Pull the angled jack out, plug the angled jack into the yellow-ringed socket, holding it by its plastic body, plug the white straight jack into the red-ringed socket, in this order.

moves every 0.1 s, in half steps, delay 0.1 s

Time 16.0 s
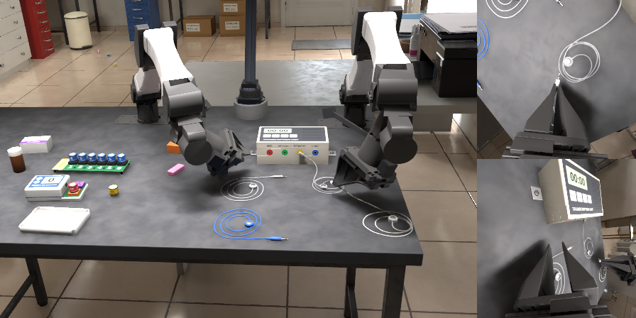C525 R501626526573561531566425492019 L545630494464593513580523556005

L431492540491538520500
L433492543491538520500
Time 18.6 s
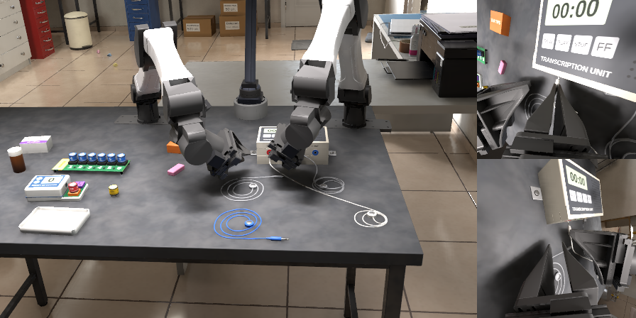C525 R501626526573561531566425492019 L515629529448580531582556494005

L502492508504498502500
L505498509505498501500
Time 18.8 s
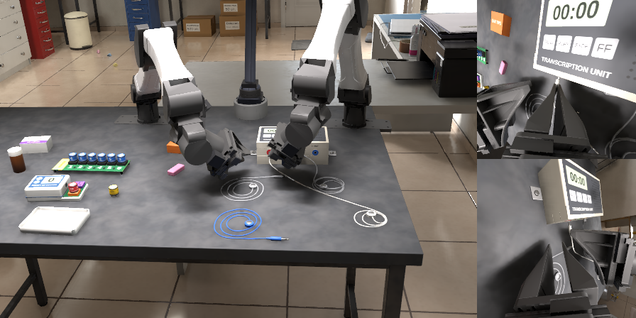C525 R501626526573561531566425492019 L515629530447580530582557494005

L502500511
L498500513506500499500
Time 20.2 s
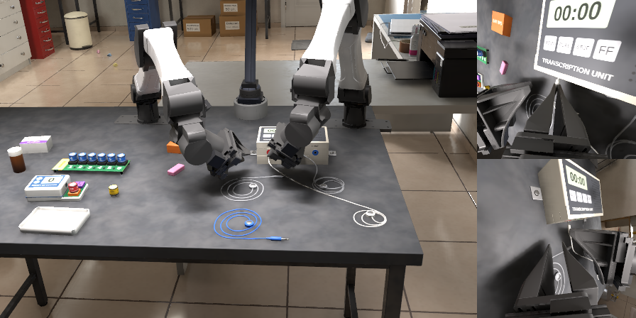C525 R501626526573561531566425492019 L514629530447579530582557495005

L513490537529502494500
L516484549535502493500
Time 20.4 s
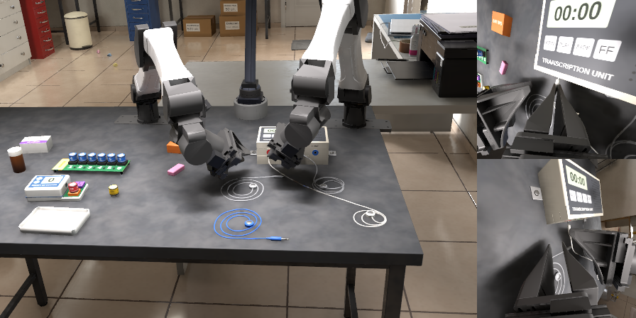C525 R501626526573561531566425492019 L514629530447579532582557495005

L519476566538502489500
L522470578541502487500
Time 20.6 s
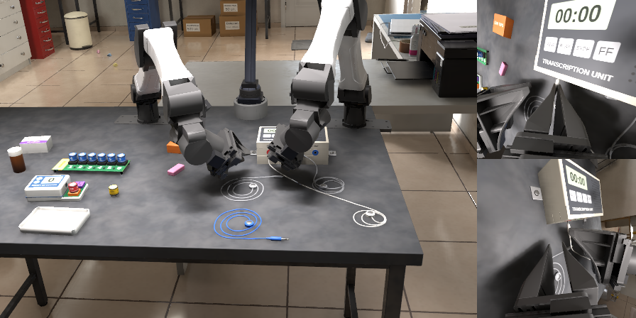C525 R501626526573561531566425492019 L514629531448578535582557497005

L524464586547500485500
L527458591551500483500
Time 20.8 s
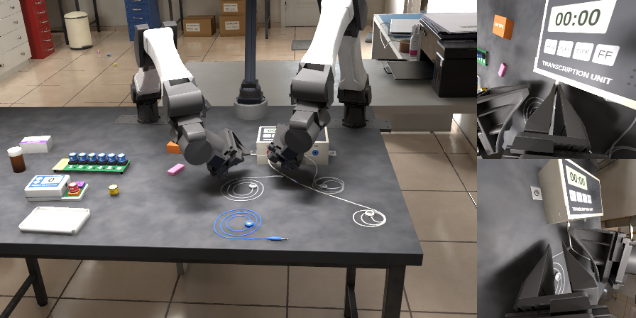C525 R501626526573561531566425492019 L514629532448578536583556498005

L529454597552502482500
L530456594552502482500
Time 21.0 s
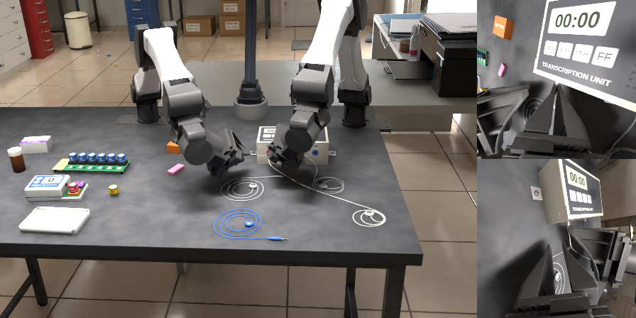C525 R501626526573561531566425492019 L514629533448577536583556499005

L529462590551500483500
L523472568538500486500
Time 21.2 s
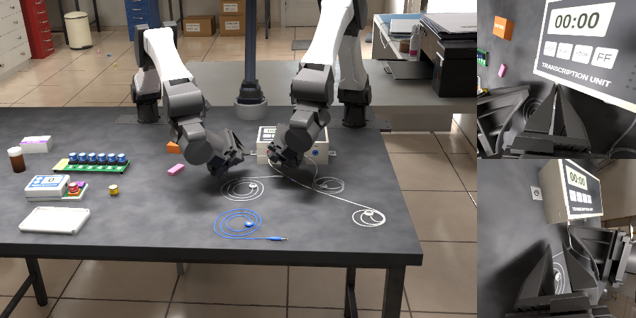C525 R501626526573561531566425492019 L514629533448577536583556498005

L517480543525502492500
L509488523511502495500
L504494502500502500500
L502498492494500501500
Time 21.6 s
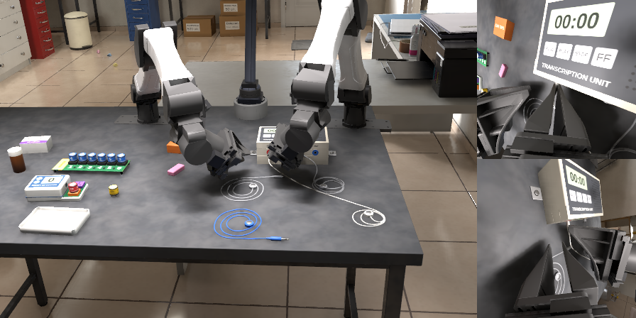C525 R501626526573561531566425492019 L514629532447577535582557497005

L500500484492500502500
L498500485492502502500
hold
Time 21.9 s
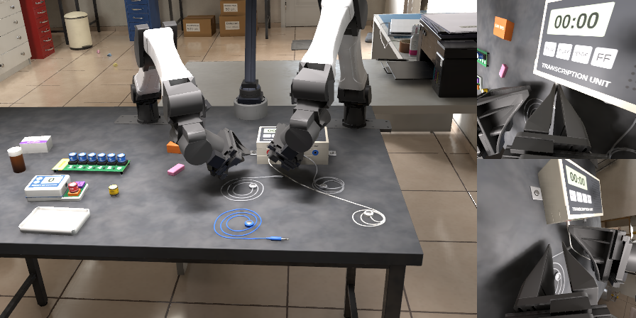C525 R501626526573561531566425492019 L514630531447578534582557497005

L498500489494500501500
hold
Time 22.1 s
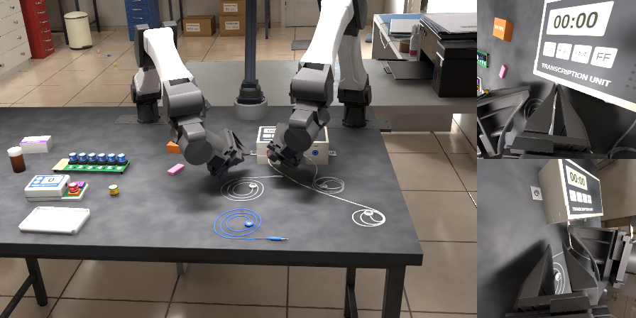C525 R501626526573561531566425492019 L514630531447578534582557496005

hold
L504496502502500499500
L509492518510498496500
L512486530517498494500
L515482544525500492500
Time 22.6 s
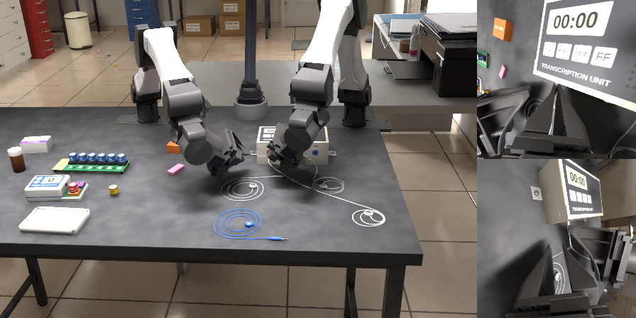C525 R501626526573561531566425492019 L515629532447578534582557497005

L521472565535500488500
L528464584544498485500
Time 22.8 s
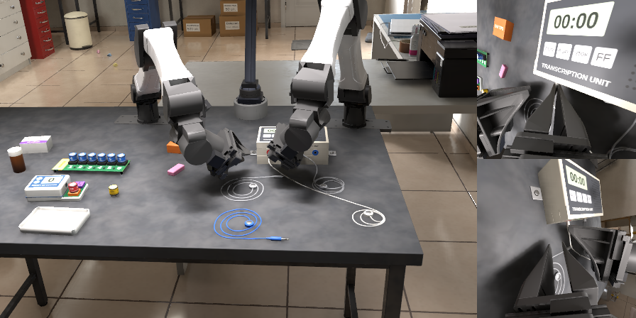C525 R501626526573561531566425492019 L515629532447578535582557497005

L532460591548498482500
L534456594550498481500
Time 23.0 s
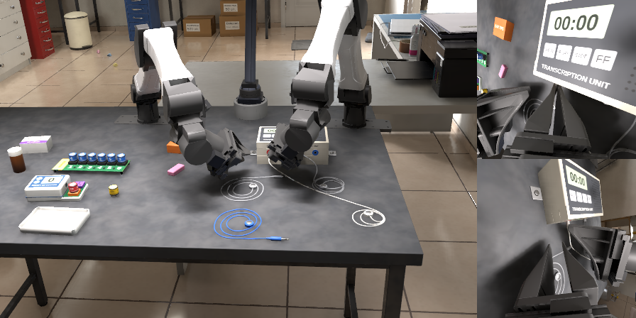C525 R501626526573561531566425492019 L515629533447577535582557498005

L534456594
L532456595
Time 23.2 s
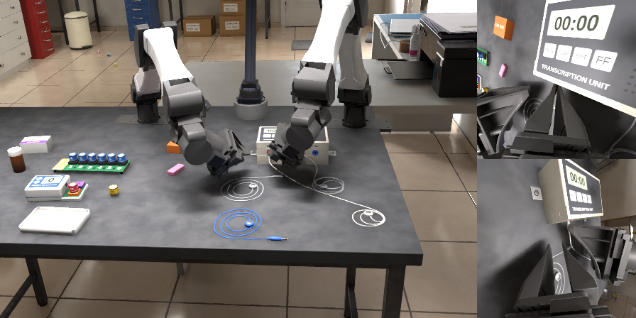C525 R501626526573561531566425492019 L515629533447577534582557499005

L532456595551498480500
L532456595551498480500
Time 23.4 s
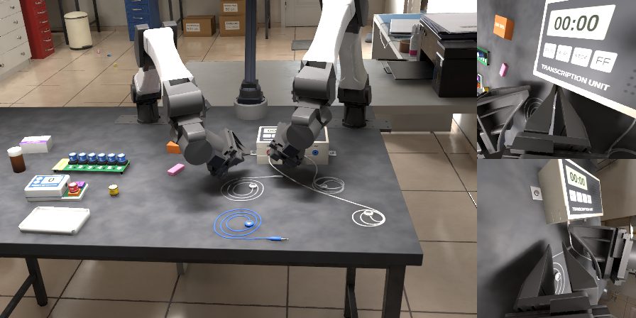C525 R501626526573561531566425492019 L515629533446578533582557498005

hold
L531458593549500484500
